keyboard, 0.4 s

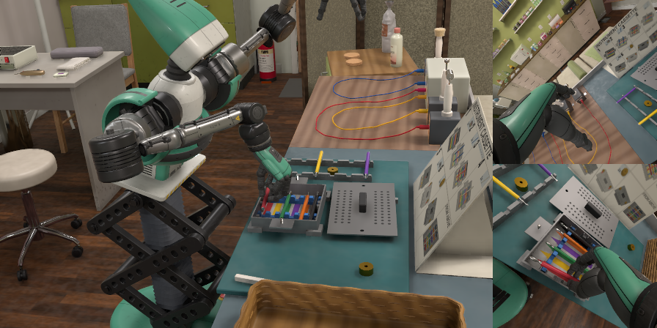R -3 693 1279, -34 94 8, 91 35 -22, 6, tips 14 34 124, 24 54 126, 6 56 125, -10 41 58, -22 41 53. L 237 356 1681, 0 100 0, -93 0 38, 96, tips 15 12 123, 21 -106 124, 4 -106 125, -13 -107 122, -28 -104 102. Base. Camera 765, -3 43 90, 100 8 0

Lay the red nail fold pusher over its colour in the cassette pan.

R> f6 s2 x6 ring 0 2 -1
